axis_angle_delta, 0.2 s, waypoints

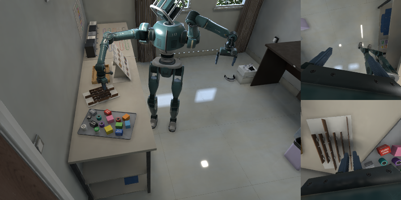R 493 -471 954, -1 -1 -100, 64 77 -1, 13. L 313 475 1217, 0 0 -100, 0 -100 0, 110. Base. Camera 1645 190 1984, -72 -16 -68, -21 98 0

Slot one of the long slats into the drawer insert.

right position: 1.8 -2.7 -2.5; rotation: -0.04 -0.05 -1.00 7.6
left position: 0.0 0.0 0.0
